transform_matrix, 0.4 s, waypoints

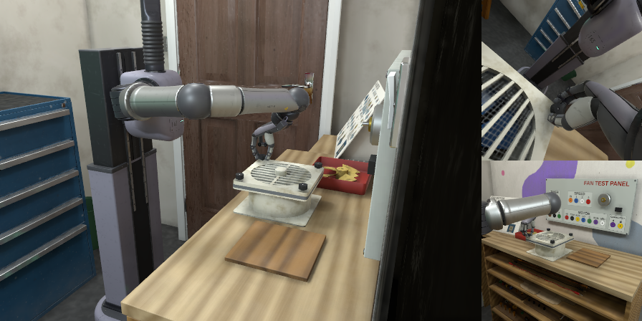R 431 -22 107, 0 1 -100, -99 16 0, 18, tips 13 23 105, 20 54 106, 5 54 106, -8 34 55. Base. Camera 777 -1035 463, -36 87 -33, 92 38 0
matrix: -0.162 -0.987 0.001 0.431 -0.987 0.162 0.005 -0.022 -0.005 0.000 -1.000 0.107; gripper: 0.018; thumb: 0.013 0.023 0.105; index: 0.020 0.054 0.106; middle: 0.005 0.054 0.106; ring: -0.008 0.034 0.055
base: 0.000 0.000 0.000

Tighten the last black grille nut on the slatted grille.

matrix: -0.811 -0.584 0.001 0.431 -0.584 0.811 0.007 -0.022 -0.005 0.005 -1.000 0.108; gripper: 0.000; thumb: 0.014 0.037 0.101; index: 0.019 0.048 0.104; middle: 0.005 0.048 0.103; ring: -0.008 0.034 0.052
